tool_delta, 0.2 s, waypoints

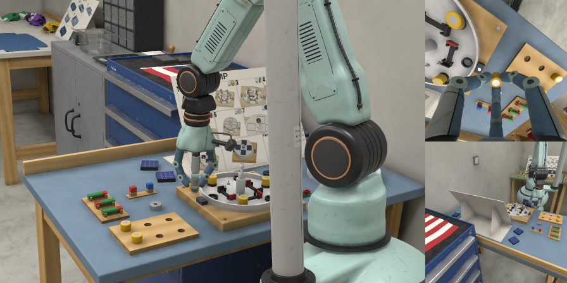R -19 561 1260, 0 100 -1, -85 -1 -53, 19, tips 0 -17 146, 15 8 146, -15 9 146. Base. Camera 655, 1 34 94, 100 -4 0

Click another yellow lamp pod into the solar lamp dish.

R477454495501500500485t500509496i489493494m511493495
